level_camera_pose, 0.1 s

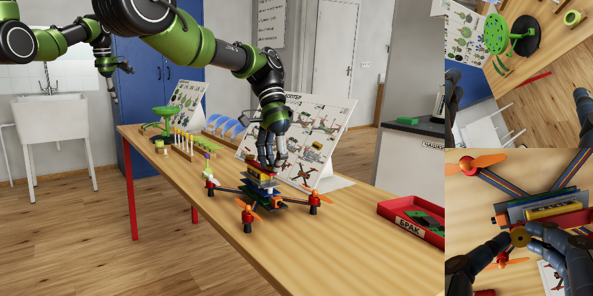R 118 239 687, -1 100 5, -32 -5 95, 15, tips 0 -17 145, 12 15 146, -12 16 146. L -390 83 1196, 21 70 68, -21 72 -66, 126, tips 0 75 145, 12 -74 147, -12 -74 147. Base. Camera 1148, 0 27 96, 100 1 0
R529560422499600505468495595015t500500500i500500500m500500500 L403521549521570568479572434126t500500500i500500500m500500500 B500500500

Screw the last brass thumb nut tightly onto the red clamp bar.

R529560422503600505540494591001t500509496i500494498m500494498
